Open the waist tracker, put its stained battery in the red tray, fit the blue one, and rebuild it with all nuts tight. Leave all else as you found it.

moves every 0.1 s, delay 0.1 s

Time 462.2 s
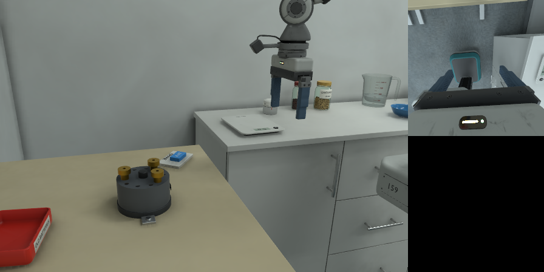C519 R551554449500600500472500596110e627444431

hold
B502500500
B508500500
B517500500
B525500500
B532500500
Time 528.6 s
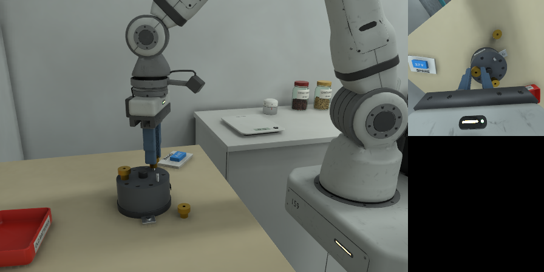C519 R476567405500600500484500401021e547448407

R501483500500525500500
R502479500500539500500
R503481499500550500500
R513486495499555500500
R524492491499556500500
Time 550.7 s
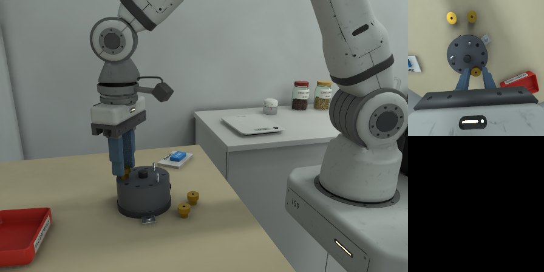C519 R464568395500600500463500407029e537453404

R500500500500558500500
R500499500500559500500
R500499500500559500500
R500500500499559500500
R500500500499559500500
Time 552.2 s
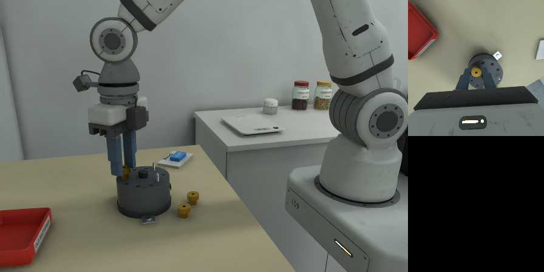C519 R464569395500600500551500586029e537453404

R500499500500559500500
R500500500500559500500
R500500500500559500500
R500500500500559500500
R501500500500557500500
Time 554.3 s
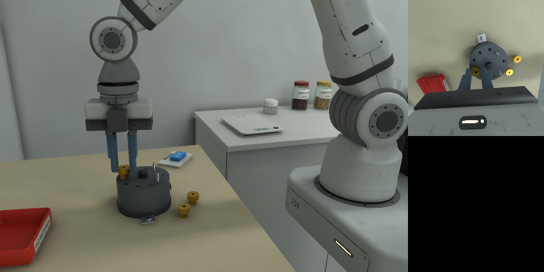C519 R464568395500600500598500519021e537453404

R500500500501441500500
R500500500500441500500
R500500500500441500500
R500500500501441500500
R500500500501441500500
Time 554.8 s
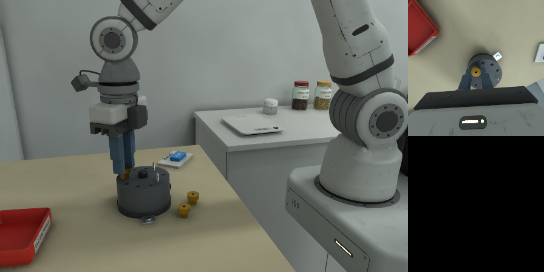C519 R464568395500600500526500597021e537453404

R500500500500441500500
R500500500500441500500
R500500500501441500500
R500500500501441501500
R500500500500441501500
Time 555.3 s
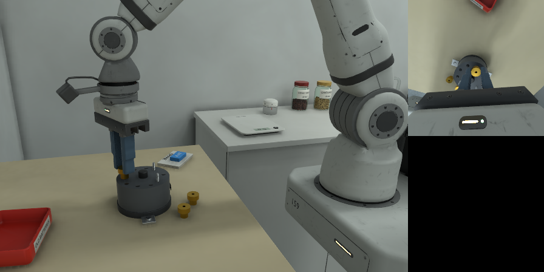C519 R464568395500600500425500566021e537453404

R500500500500441500500
R500500500501441500500
R500500500500441500500
R500500500500440500500
R500500500500441500500
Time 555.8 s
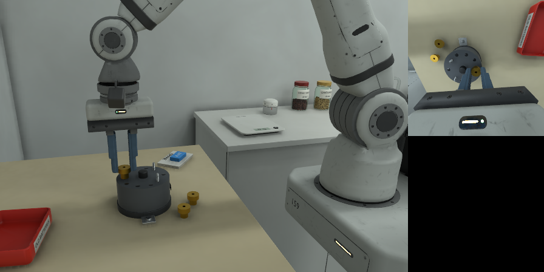C519 R464568395500600500407500462021e537453404

R500500500500442500500
R500500500500449501500
R500500500500459501510
R500500500501476500508
hold
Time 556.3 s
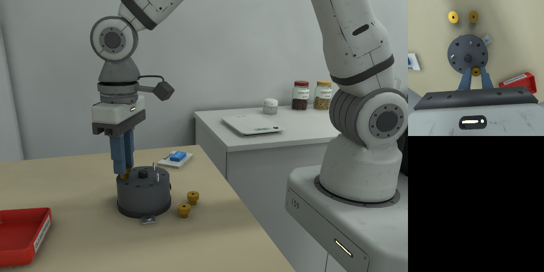C519 R464568395500600500480500402021e537453404

R500500500500499500500
hold
hold
R500500499500512500500
R500500500500526500500
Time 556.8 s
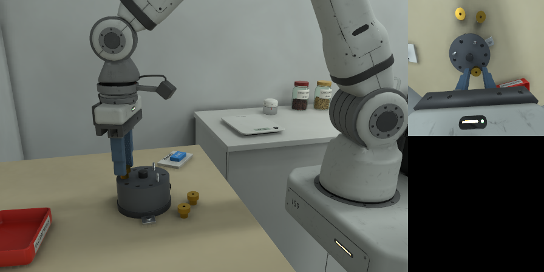C519 R464568395500600500488500401029e537453404

R500500500500541500500
R500500500499552500500
R500500500499557500500
R500499500500558500500
R500499500500557500500
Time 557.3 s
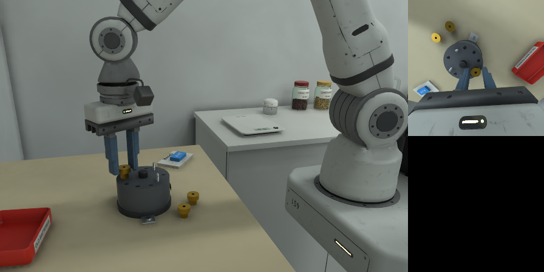C519 R464568395500600499421500439029e537453404

R500500500500557500500
R501500500500558500500
R500500500500558500500
R500500500500558500500
R500500500500558500500
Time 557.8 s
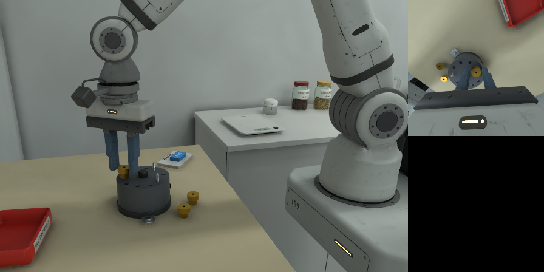C519 R464568395500600500409500542029e537453404

R500500500499558500500
R500500500499558500500
R500500500500558500500
R500499500500558500500
R501499500499557500500
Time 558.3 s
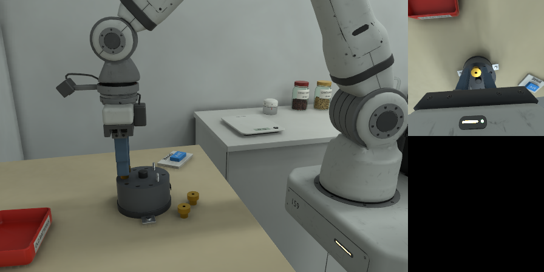C519 R464568395500600500496500600029e537453404

R501500501499555500500
R500500500500546500500
R500500500500533500485
R500500500500518500500
hold
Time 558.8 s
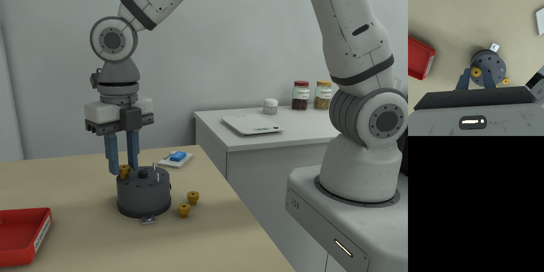C519 R464568395500600500576500565026e537453404

hold
R500500500500498500500
R500500500500488500500
R500500500500475500490
R500500500500460500500
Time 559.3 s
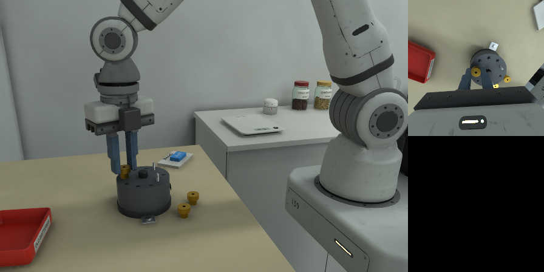C519 R464568395500600500574500567022e537453404

R500500500500448500500
R500499500500443500500
R500499500501442500500
R500500500501442500500
R500500500500442500500
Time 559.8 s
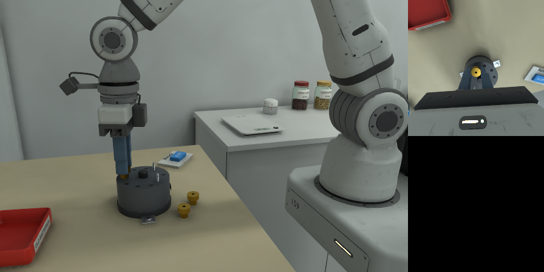C519 R464568395500600500490500600021e537453404

R500500500501442500500
R500500500501442500500
R500499500500442500500
R500499500500442500500
R500499500500442501500
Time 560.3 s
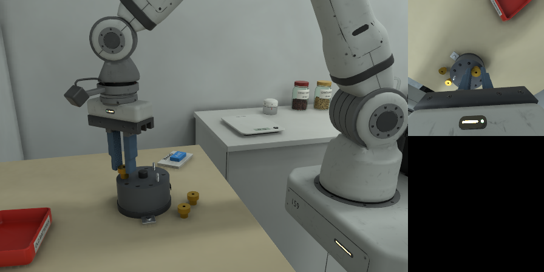C519 R464568395500600500407500537021e537453404

R500499500500442501500
R500499500501443500500
R500499500501443500500
R500498500500442501500
R500498500500444500500
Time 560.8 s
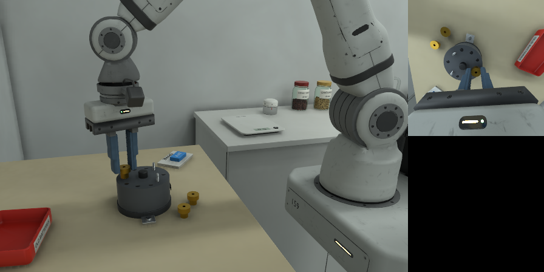C519 R464568395500600500424500435021e537453404

R500498500500454500500
R500499500500467500500
R500499500500482500500
hold
hold
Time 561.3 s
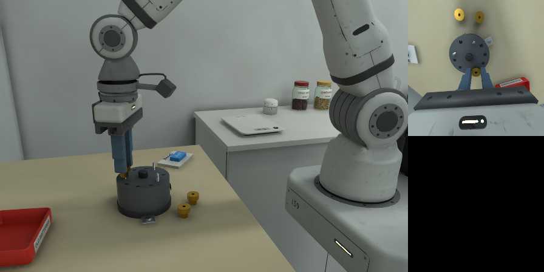C519 R464567395500600500487500401021e537452404

hold
R500488500500507500500
R500477498500515500500
R501474488500523500500
R501480476500529500500
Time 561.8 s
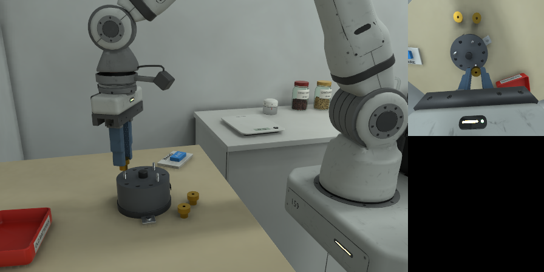C519 R464563395500600500477500403021e540451404

R500494465500531500500
R500512462500532500500
R500531470499532500500
R500543481499532500500
R500545491499532500500
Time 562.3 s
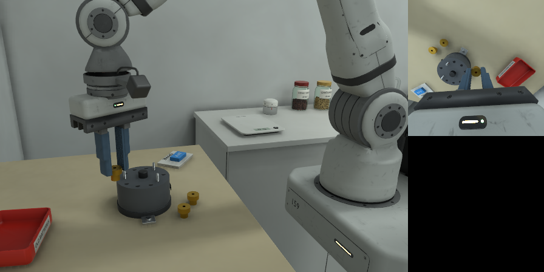C519 R464564378500600500428500431021e538453398

R500540496500531500500
R500530499500526500500
R501520500500518501500
R501510500500509501500
R500502500500503500500
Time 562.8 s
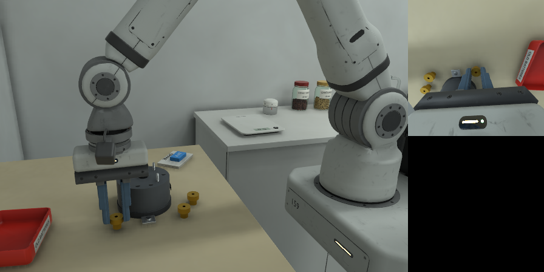C519 R464583376500600500403500475021e527459394

hold
hold
R500501500500500500511
hold
hold
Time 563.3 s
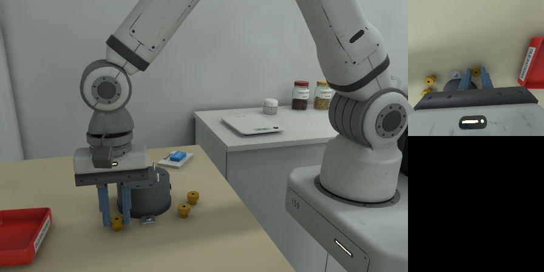C519 R464584376500600500402500478023e527459394

hold
R500493500
R500482500
R501470502500505500496
R502460505500515500500
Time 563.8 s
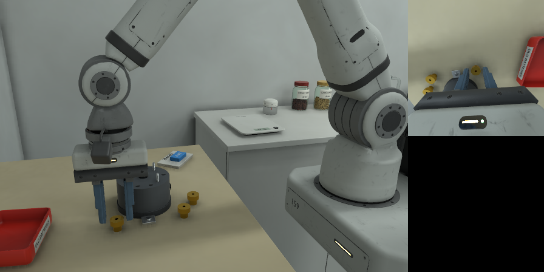C519 R464581376500600500403500478032e529458394

R504460510500529500500
R507466516500541500500
R509477524500548500500
R512488532499550500500
R513498534499551500500
